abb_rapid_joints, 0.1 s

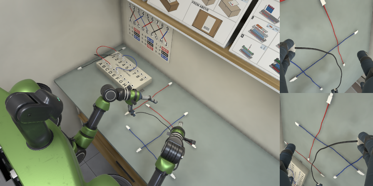R joints -13 4 127 19 -64 165, 571 -58 132, 43 25 -86, -75 -44 -50, 122, tips 0 -71 145, 12 68 147, -12 69 146. L joints 9 3 129 39 -71 150, 566 189 132, 44 -25 -86, 75 -43 50, 122, tips 0 70 145, 12 -69 147, -12 -69 146. Torso joints 519. Base. Camera 9 -428 1218, 42 49 -76, 76 -65 0
T_ROB_R: MoveAbsJ [-12.5,4.4,127.3,18.7,-63.5,165.1], vmax, fine, tool0;
T_ROB_R: g_MoveTo 122.1;
T_ROB_R: Set_thumb [0.0,-70.5,145.4];
T_ROB_R: Set_index [11.5,68.4,147.2];
T_ROB_R: Set_middle [-11.5,68.9,146.1];
T_ROB_L: MoveAbsJ [9.2,3.1,128.9,38.8,-71.3,150.4], vmax, fine, tool0;
T_ROB_L: g_MoveTo 122.4;
T_ROB_L: Set_thumb [0.0,70.4,145.3];
T_ROB_L: Set_index [11.5,-69.1,146.6];
T_ROB_L: Set_middle [-11.5,-69.0,146.0];
Set_torso [519.4];
Set_base [0.0,0.0,0.0];

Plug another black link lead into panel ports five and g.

T_ROB_R: MoveAbsJ [-12.3,4.4,127.4,18.9,-63.7,165.0], vmax, fine, tool0;
T_ROB_R: g_MoveTo 120.8;
T_ROB_R: Set_thumb [0.0,-68.5,145.4];
T_ROB_R: Set_index [11.5,69.4,146.2];
T_ROB_R: Set_middle [-11.5,67.9,146.1];
T_ROB_L: MoveAbsJ [9.3,3.2,129.1,38.7,-71.5,150.6], vmax, fine, tool0;
T_ROB_L: g_MoveTo 120.8;
T_ROB_L: Set_thumb [0.0,68.4,145.3];
T_ROB_L: Set_index [11.5,-69.0,146.3];
T_ROB_L: Set_middle [-11.5,-67.0,146.0];
Set_base [0.1,0.0,0.0];
